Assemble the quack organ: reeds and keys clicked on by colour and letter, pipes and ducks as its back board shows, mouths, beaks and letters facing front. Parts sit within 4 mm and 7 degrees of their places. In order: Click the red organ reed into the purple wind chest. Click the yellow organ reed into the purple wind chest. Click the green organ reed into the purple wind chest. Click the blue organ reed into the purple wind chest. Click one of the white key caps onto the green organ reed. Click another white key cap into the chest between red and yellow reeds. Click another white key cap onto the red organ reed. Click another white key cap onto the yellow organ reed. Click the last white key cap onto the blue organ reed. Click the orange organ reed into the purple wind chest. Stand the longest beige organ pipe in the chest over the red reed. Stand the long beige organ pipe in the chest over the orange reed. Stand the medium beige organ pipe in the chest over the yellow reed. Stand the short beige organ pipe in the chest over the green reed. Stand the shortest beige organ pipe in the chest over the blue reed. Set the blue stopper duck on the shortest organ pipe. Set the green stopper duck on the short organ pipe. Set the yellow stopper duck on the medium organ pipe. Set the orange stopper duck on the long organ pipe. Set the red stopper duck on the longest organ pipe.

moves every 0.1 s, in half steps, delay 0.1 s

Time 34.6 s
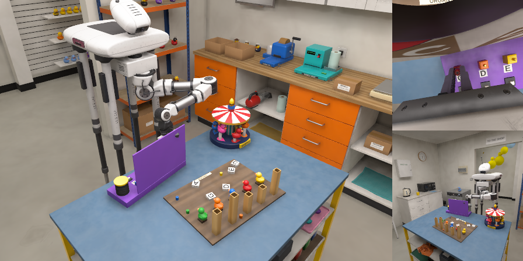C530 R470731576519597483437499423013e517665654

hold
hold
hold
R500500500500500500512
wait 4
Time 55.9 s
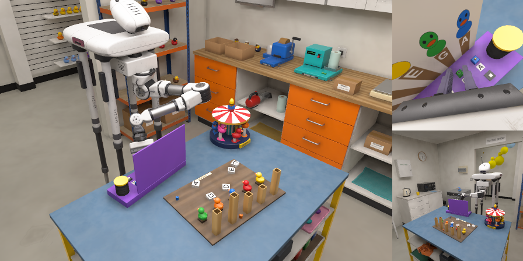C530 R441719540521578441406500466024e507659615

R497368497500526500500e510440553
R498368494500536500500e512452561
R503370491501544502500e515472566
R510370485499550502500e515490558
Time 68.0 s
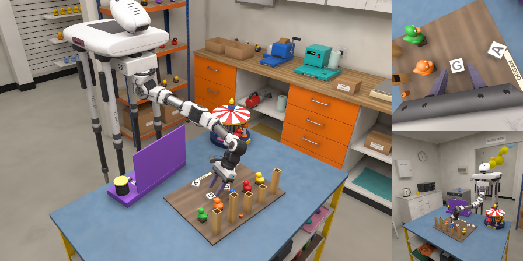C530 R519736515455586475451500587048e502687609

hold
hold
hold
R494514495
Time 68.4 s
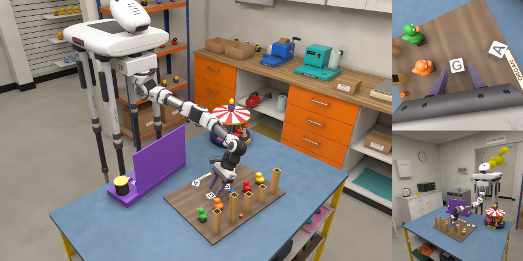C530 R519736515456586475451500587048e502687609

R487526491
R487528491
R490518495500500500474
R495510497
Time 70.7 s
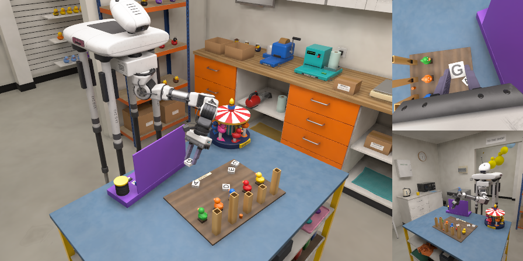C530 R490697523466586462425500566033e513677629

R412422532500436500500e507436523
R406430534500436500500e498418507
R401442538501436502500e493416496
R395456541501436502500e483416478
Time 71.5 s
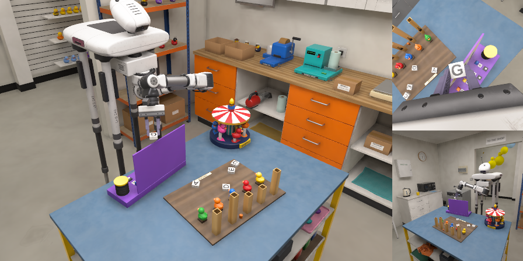C530 R450676539509587451402499481033e509646627

R427590534500438500500e445468414
R443606527501440502500e445488412
R461620522501446502500e450514417
R470626517500456500500e461534424
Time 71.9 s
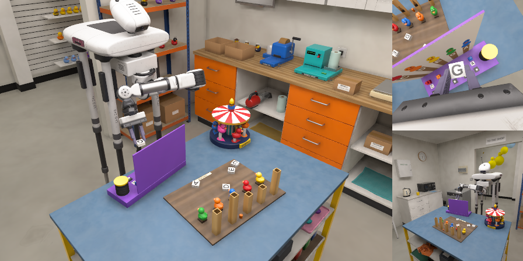C530 R434693547529587460419500441033e498639610

R479630513500470500500e471554436
R486628508501480502500e476560449
R490608507501490502500e485554465
R493580504e491542478
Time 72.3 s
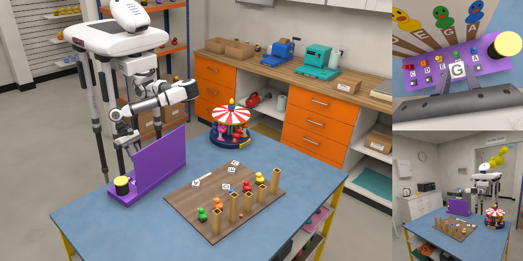C530 R430719550538587469436500423033e490648596

R495546504
R498522501
R500506500
hold
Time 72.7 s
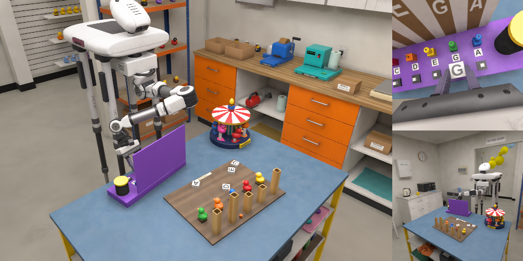C530 R428731550538587469437500422033e489654592

hold
R500510500
R501518502
R500522500
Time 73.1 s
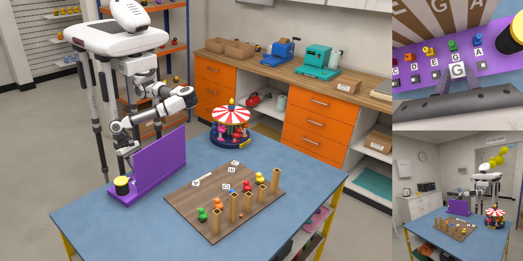C530 R428732550538587469437500422033e489655592

R500520500
R500522500
R500528500500500500500
R500530500
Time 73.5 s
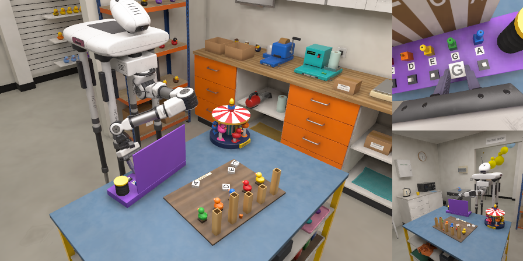C530 R428734550538587469437500422033e489657592

R500528500
R500516500e505500503
R500506500e501494504
R500502500
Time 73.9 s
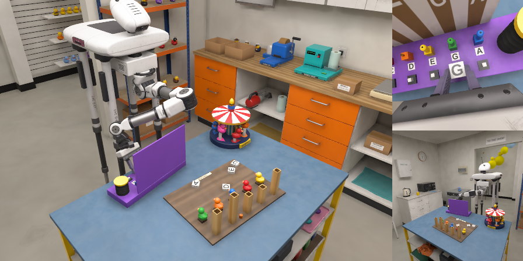C530 R428734550539586468437500422033e488657591

hold
hold
R500502500502500501510
hold
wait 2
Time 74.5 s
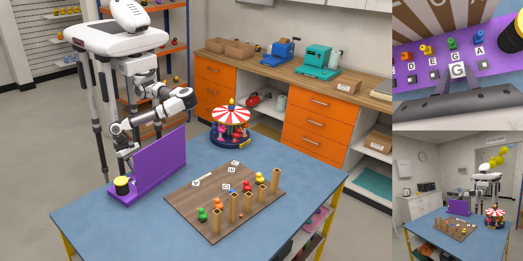C530 R428734550539587468437500422033e488656591

hold
hold
R500498500
R500490500
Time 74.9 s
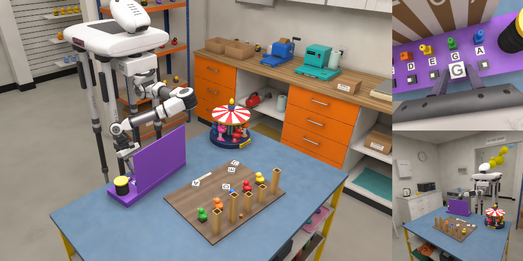C530 R428735550538587469437500422043e489656592

R500476500
R500446500500502500500
R501414498501506502500e512452526
R505388496501516504500e521438544
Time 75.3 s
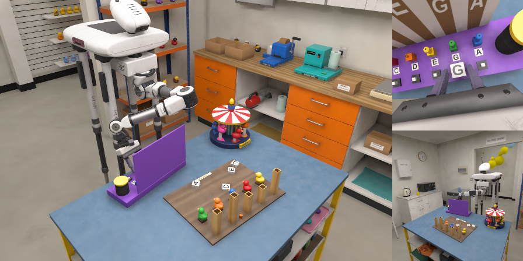C530 R428729550538587469437500423043e489654593

R510374497504526505500e530440560
R520374498506538505500e544454577
R532378495508548506500e551472587
R548388492511560507500
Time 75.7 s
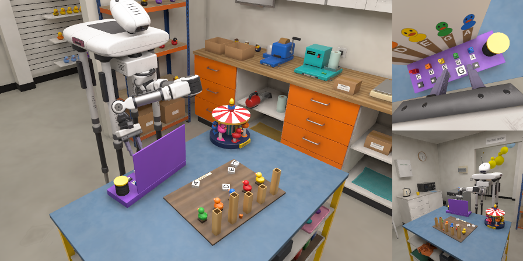C530 R431704550529589465424499435043e496642605

R562400492512566507505
R581418491514570506500
R592434487516572504500
R606456483515572502500
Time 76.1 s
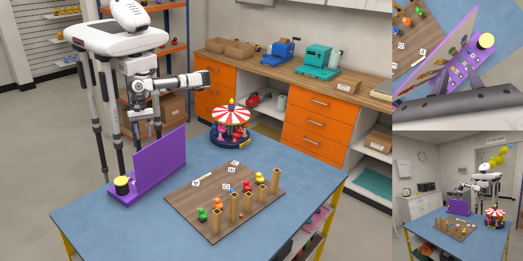C530 R443683548509593463403499475043e507645623

R614474483515572500500
R618496482514572498500e514542521
R615510481513572496500e509534510
R615528481512572492500e502516499
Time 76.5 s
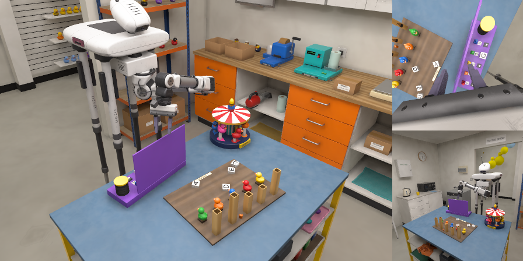C530 R465676545491596473403498525048e513655631

R615540479512572490500e499498496
R612552477511572488500e496502487
R606558477509572487500e494496479
R602570478509572487500e492496479
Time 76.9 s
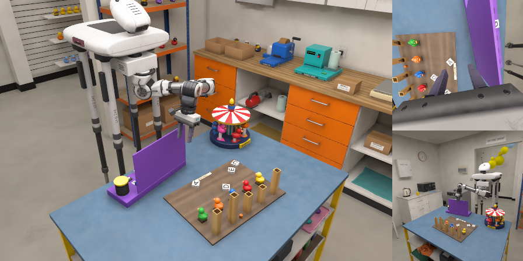C530 R489684540486598487428499570048e513657630

R600576477506570486500e492506471
R595586476504568484500e492524467
R591594475502564485500e493534469
R587600476502554485500e493538475
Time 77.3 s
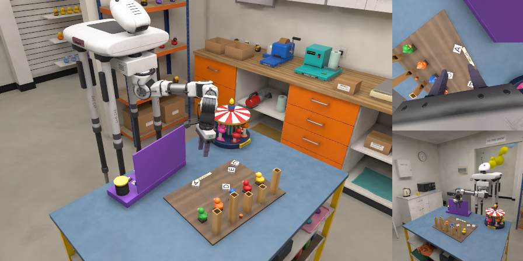C530 R509699536490600498470499595048e511660625

R581606478500544487500e493544475
R573612480500530492500e492548471
R565614481500520494500
R552598485498510494500
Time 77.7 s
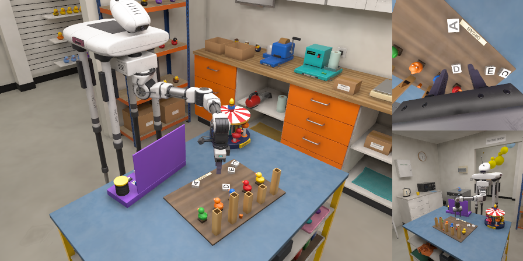C530 R526721531497600500501500600048e509668619

R534574488
R519544492
R507522496
hold
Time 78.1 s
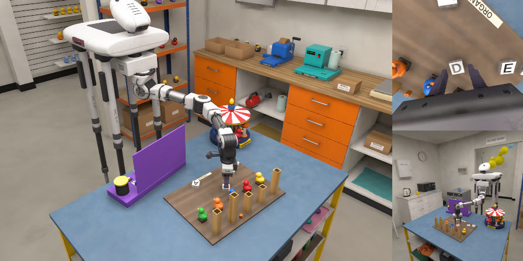C530 R534737529498600500506500600048e507676615

hold
hold
R501514498
R501526498
